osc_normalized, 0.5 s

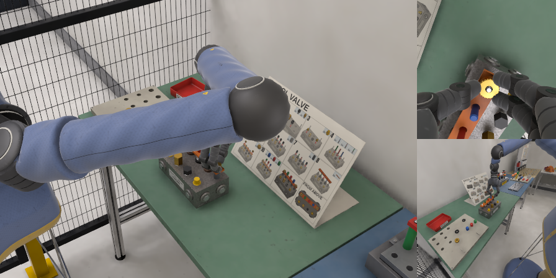R 618 -305 111, 0 0 -100, -96 -29 0, 15, tips 0 -19 176, 15 18 178, -15 19 177. Base. Camera -191 -1191 1174, 51 59 -63, 75 -66 0

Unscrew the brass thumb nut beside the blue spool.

[-0.003, 0.000, -0.001, 0.008, -0.007, 0.006, 0.69, 0.000, -0.136, 0.053, 0.000, 0.115, 0.036, 0.000, 0.112, 0.035, 0.000, 0.000, 0.000]
